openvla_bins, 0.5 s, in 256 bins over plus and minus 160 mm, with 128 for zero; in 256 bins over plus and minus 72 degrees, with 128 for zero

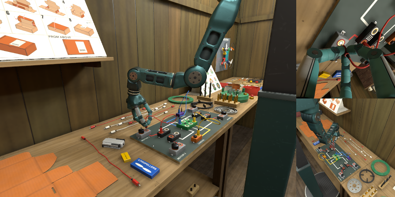R -12 122 793, 41 91 -3, 71 -34 -62, 5, tips 0 -11 150, 10 6 150, -10 6 150. Base. Camera 396, -3 -96 -27

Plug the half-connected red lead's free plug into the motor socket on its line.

128 134 129 129 128 128 53 128 128 128 128 128 128 128 128 128 128 128 128
